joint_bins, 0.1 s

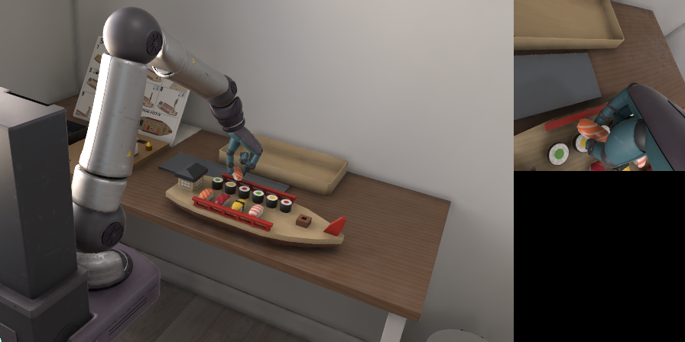R joints 10 17 8 103 -27 45 61, 524 -57 108, -14 15 -98, 68 -70 -21, 9, tips 15 29 124, 15 63 125, 7 44 69, -10 41 61, -21 40 55. Torso joints 505. Base. Camera -534 -589 721, 81 37 -46, 46 -88 10

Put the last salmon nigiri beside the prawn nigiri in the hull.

129 127 123 129 127 131 138 0 128 128 128 128 128 128 128 128 128 128 128 128 128 128 128 128 128 128 128
